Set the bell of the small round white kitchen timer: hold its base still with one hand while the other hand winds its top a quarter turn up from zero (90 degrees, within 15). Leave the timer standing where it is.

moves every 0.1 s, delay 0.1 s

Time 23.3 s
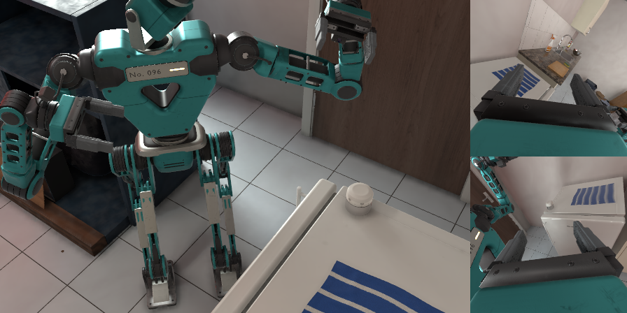C543 R431679462596526495491513401094e355733478 L552641474487509401404472510094e570708543

hold
R500502500 L500503500
R500509500e500509500 L500509500e500509500
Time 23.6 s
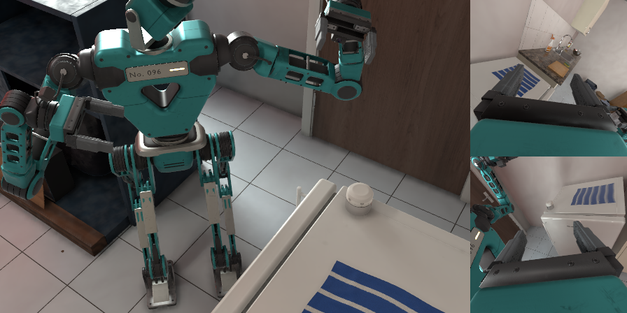C543 R431680462596526495491513401094e355733479 L552642474487509401404472510094e570709543

R500517500e500517499 L500517500e501516500
R500523500e500523501 L500523500e500523500
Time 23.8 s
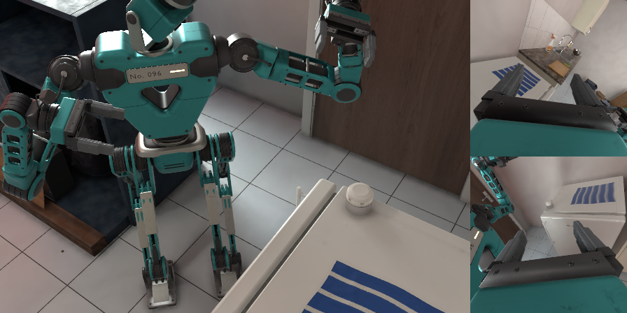C543 R431683462596526495491513401094e355737479 L552646474487509401404472510094e570712543

R500526500e500525505 L500526500e498526499
R500524500e500524504 L500524500e498525499
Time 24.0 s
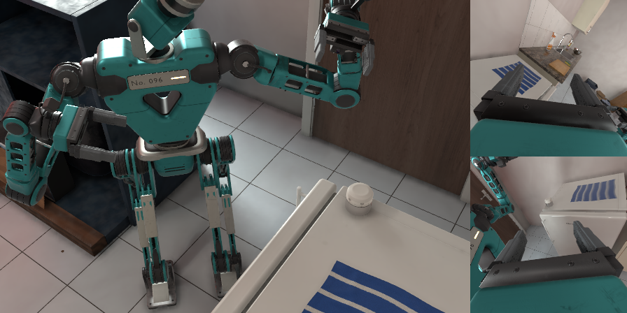C543 R431690462596526495491513401094e355743480 L552653474487509401405472510094e569718543

R500520500e500520500 L500520500e500520500
R500519500e500519499 L500519500e501518500
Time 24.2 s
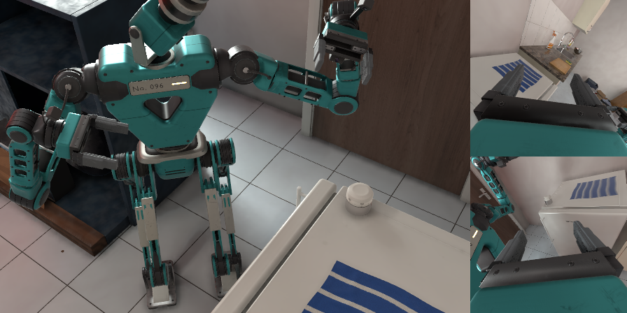C543 R431694462596526495491513401094e355747480 L552656474487509401405472510094e569723543

R500517500e500518497 L500517500e501517501
R500512500e500513493 L500512500e503511502
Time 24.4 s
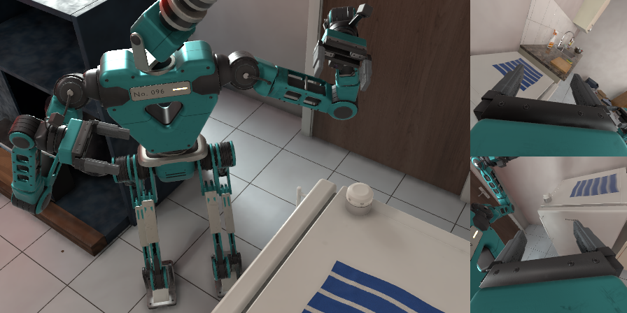C543 R431698462596526495491513401094e355752480 L552660474487509401404472510094e569727543

R500505500
hold
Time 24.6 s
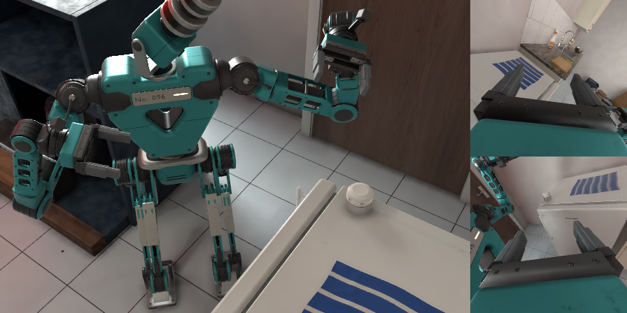C543 R431699462596526495491513401094e355753478 L552661474487509401404472510094e570728543

L500500500
hold
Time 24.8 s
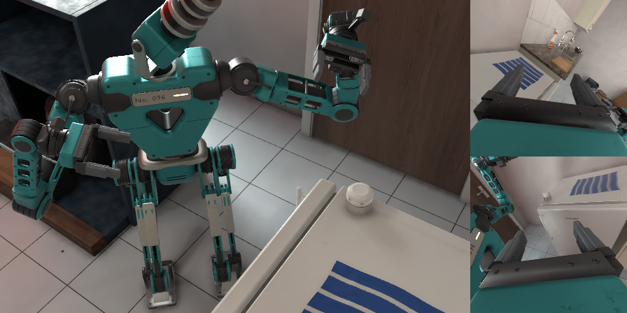C543 R431699462596526495491513401094e355753478 L552661474487509401404472510094e570728543

hold
R513502499500500501500 L502506498504500499500
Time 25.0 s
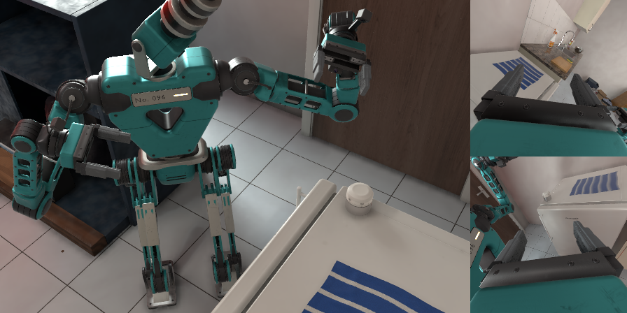C543 R431699462596526495491513401094e355753478 L552661474487509401404472510094e570728543

R528504498499500502500 L504512496508500499500
R540506498499500502500 L506518494511499498500
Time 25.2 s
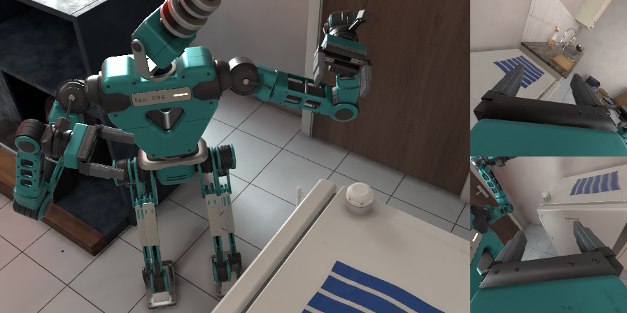C543 R437700462596528495491513401094e358752476 L553664474487515402404472509094e570727544

R547507497499500503500e528495480 L507521493513499497500
R551507496499500503500e534494479 L508522492514499497500
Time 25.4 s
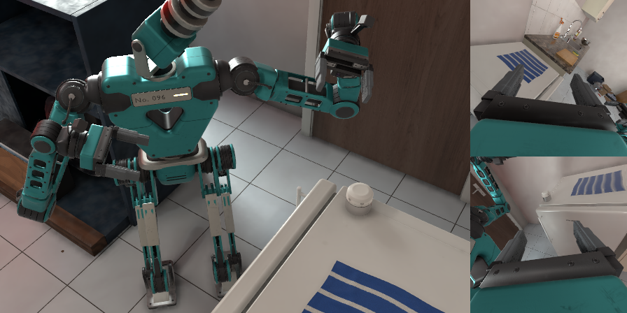C543 R448701461595530495491512401094e363751472 L555668472488525404404474505094e571725545

R552507496498500503500e535494482 L508522492514499497500
R551508497498501503500e536494485 L507522493514499497500
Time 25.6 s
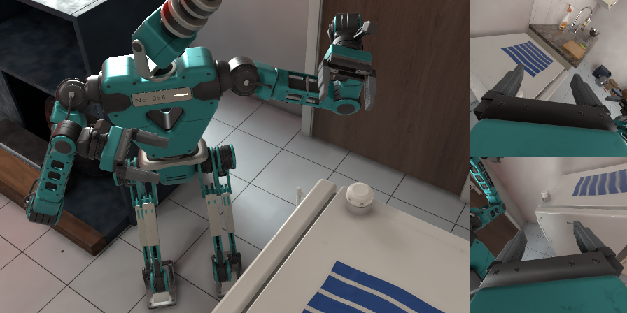C543 R459703461595532495491510401094e371749467 L556673470489535407403476502094e572722547

R551508497499501503500e537494487 L507522494514499498500
R551508496499500503500e538493489 L508522494514499498500
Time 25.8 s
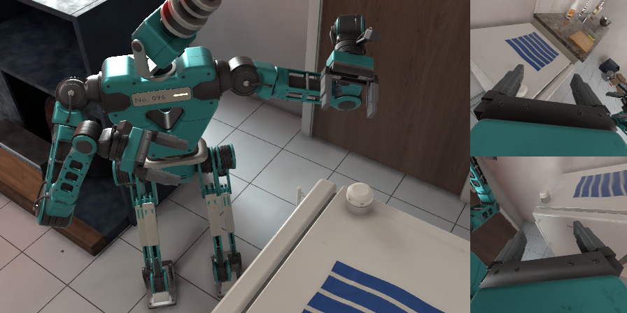C543 R473705460594535494490509401094e379748464 L558679468491548412403478498094e572720548

R551509496499500503500e538492492 L507522494514499497500
R551509496499500503500e538492495 L507522494515499497500
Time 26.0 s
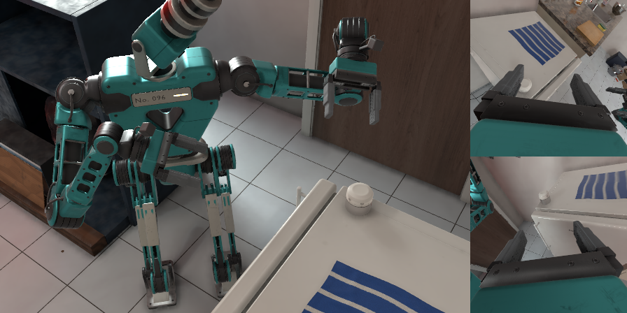C543 R481706459593536494490508401094e388746463 L560683467492555417402480495094e573717549

R551509496498500503500 L507521494514499497500
R551510496498501504500 L506522494514499497500
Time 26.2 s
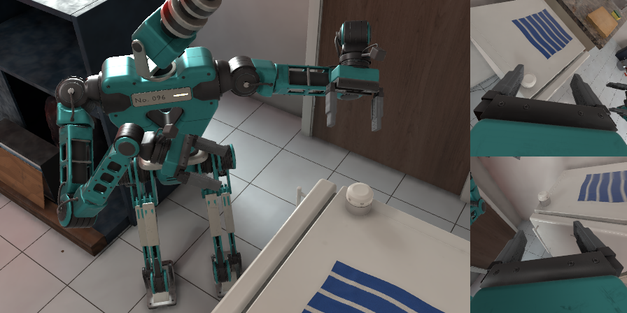C543 R493708458592539493490506401094e396744462 L561688466494564423402482493094e574712550

R551510496499501503500 L506522495514499497500
R551511496499500503500 L506521495514499497500
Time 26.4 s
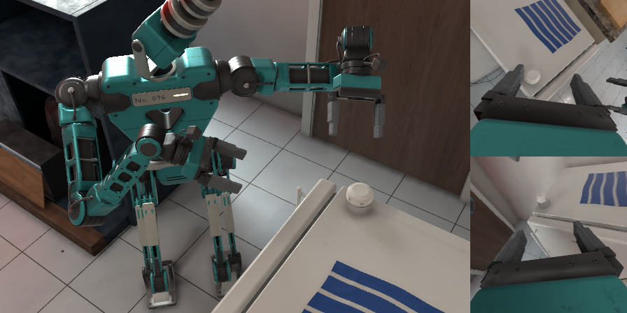C543 R504710458591541492489505401094e404742462 L562693465496572431402486490094e574708551

R551512496499500503500 L506521495514498498500
R550512496499500503500 L506521495514498498500
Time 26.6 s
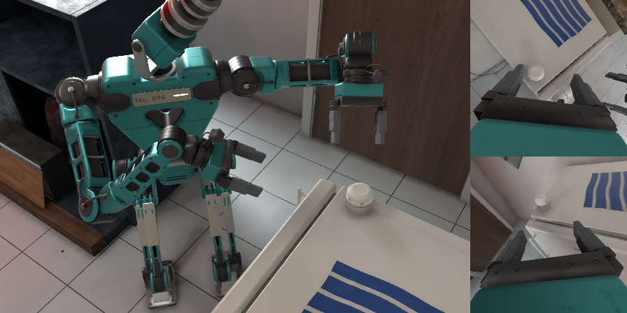C543 R515713457590543492490504401094e411739462 L564697464499579439401488487094e574702552

R550513496498500503500e529477500 L506521496514499497500
R550514496498500503500e524467495 L505521496514499497500
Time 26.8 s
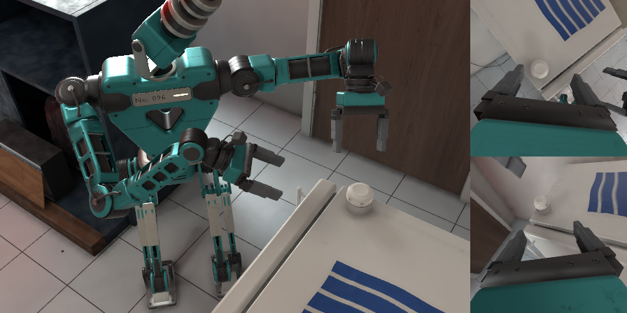C543 R529717456588546492490502401094e418734462 L565703463501587450401493485094e574696552

R548516496499501503500e523463495 L504521496513499498500
R542516496499501503500e522466499 L503518496512499498500
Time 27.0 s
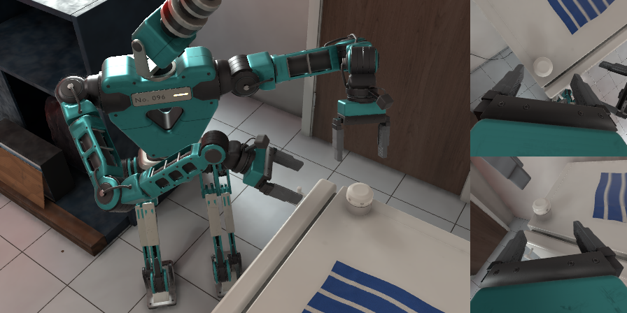C543 R537719455588548491489501401094e423726461 L566707462503590457401495484094e573689551

R534515496499500502500e522477505 L502515497510500498500
R524513497500500501500e515484505 L501511498507500498500
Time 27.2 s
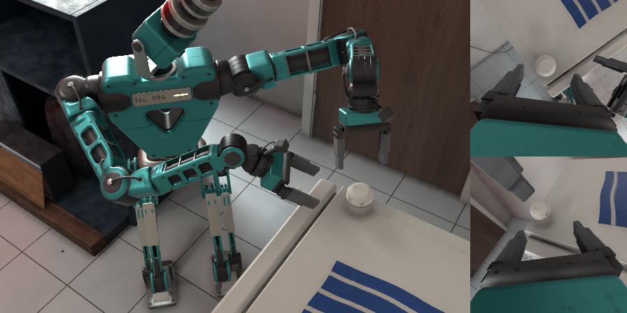C543 R545722455587549491489500401094e428720462 L566710461504594465401498484094e572683549

R516511498500500501500e511487503 L501507499505499499500
R508505498e506493502 L500503500
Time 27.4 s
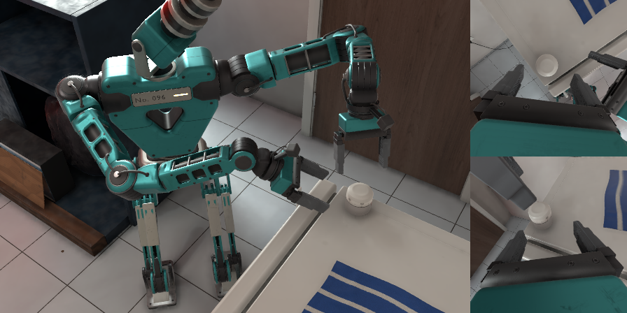C543 R548725454586550491489500401094e430718463 L567712461505595469401500483094e572681548

R502502499e502497500
hold
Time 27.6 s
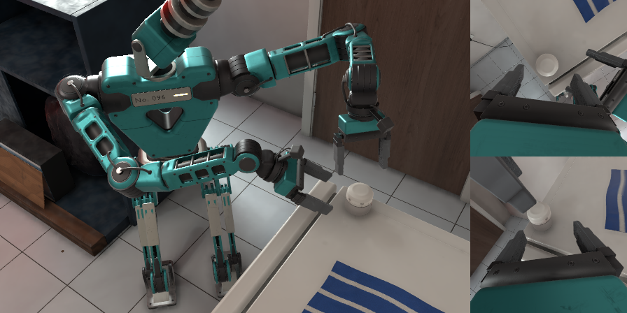C543 R549725454586550491489500401094e430717463 L567712461505595469401500483094e572681548

hold
hold
R503507501499500498500 L501509497
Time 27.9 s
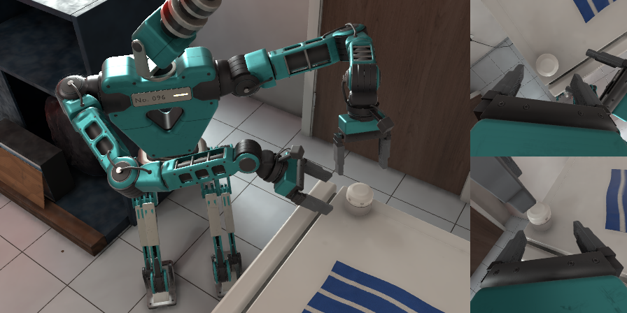C543 R549725454586550491489500401094e430717463 L567712461505595469401500483094e572681548

R507515501499500496500 L502519495500500500482
R509520501500500494500 L503526493
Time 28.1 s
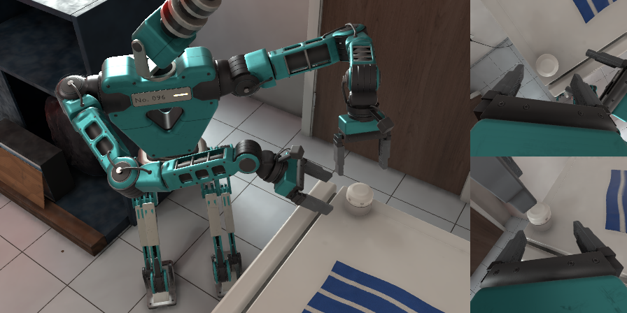C543 R550727454587548490489499401094e431719464 L567715460505595469401500483094e572682548

R510520501500500494500 L503526493
R510518501499500494500 L502523493
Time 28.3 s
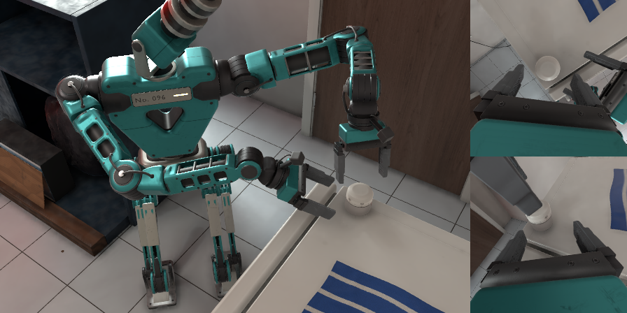C543 R552732454589544490489500401094e431723465 L568721459505595469401500483089e572683547

R509514500499500495500 L501519494500501500500
R507510499500501497500 L501514496
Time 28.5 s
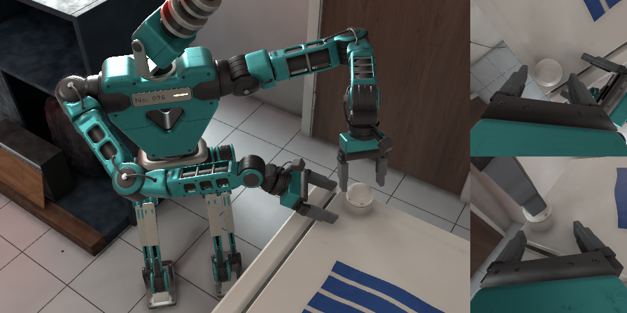C543 R554736455591540490489500401094e432726467 L568726457505595470401500483076e573683546

R505506499500501498500 L501509497
R502503500e500499500 L500504499
